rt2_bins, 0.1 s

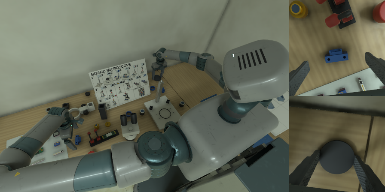R 760 -258 15, 0 0 -100, -3 -100 0, 77. L 462 514 54, 0 0 -100, -97 25 0, 128. Base. Camera -17 361 909, 54 -35 -77, -46 -88 8

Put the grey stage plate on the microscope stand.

0 126 127 137 128 128 128 121 128 128 128 128 128 128 68 128 128 128
